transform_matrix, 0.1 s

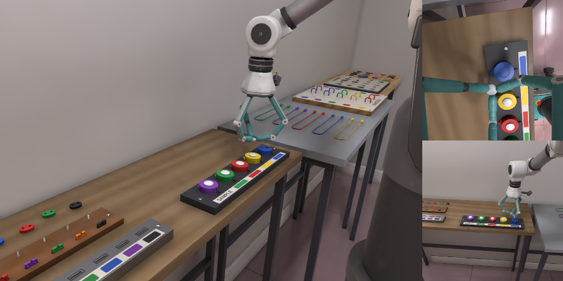R 407 -455 31, -1 0 -100, -79 61 1, 13, tips 0 -13 166, 11 7 167, -11 6 167. Base. Camera 21 338 374, 51 -78 -35, -82 -56 6
matrix: -0.611 -0.792 -0.007 0.407 -0.792 0.611 0.003 -0.455 0.002 0.007 -1.000 0.031; gripper: 0.013; thumb: 0.000 -0.013 0.166; index: 0.011 0.007 0.167; middle: -0.011 0.006 0.167
base: 0.000 0.000 0.000

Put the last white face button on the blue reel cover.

matrix: -0.606 -0.795 -0.003 0.382 -0.795 0.606 0.002 -0.476 0.001 0.004 -1.000 0.026; gripper: 0.000; thumb: 0.000 0.003 0.156; index: -0.007 -0.005 0.155; middle: 0.007 -0.006 0.154
